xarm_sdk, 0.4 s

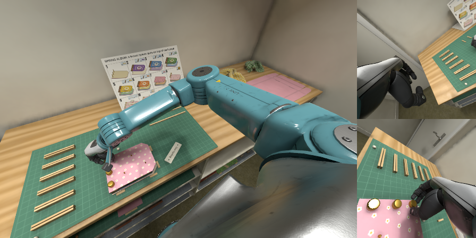R 477 43 56, 0 0 -100, 72 70 0, 18, tips 10 31 123, 24 65 126, 7 63 124. L 362 417 355, 0 0 -100, -100 0 0, 13, tips 17 -27 107, 17 -67 108, 6 -44 74. Base. Head -37 47. Camera 141 -48 519, 54 -41 -73, -60 -80 0
right.set_servo_cartesian([477.1, 42.6, 55.7, 179.9, 0.2, 134.2])
right.set_gripper_position(159)
right.move_thumb(9.8, 30.9, 123.3)
right.move_index(24.3, 64.9, 125.7)
right.move_middle(6.6, 62.8, 124.3)
left.set_servo_cartesian([361.9, 416.8, 355.2, 179.9, -0.1, -89.9])
left.set_gripper_position(117)
left.move_thumb(17.1, -26.9, 106.9)
left.move_index(17.3, -66.8, 108.0)
left.move_middle(6.3, -43.5, 74.0)
base.move(0.0, 0.0, 0.0)
head.move(-36.9, 47.1)

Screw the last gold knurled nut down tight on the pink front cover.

right.set_servo_cartesian([476.9, 42.6, 58.0, 179.9, 0.2, 134.7])
right.set_gripper_position(241)
right.move_thumb(17.9, 24.3, 124.6)
right.move_index(23.6, 66.6, 125.7)
right.move_middle(6.6, 66.8, 125.3)
left.move_thumb(17.0, -27.0, 106.9)
left.move_index(18.2, -66.5, 108.0)
left.move_middle(6.3, -43.6, 74.2)
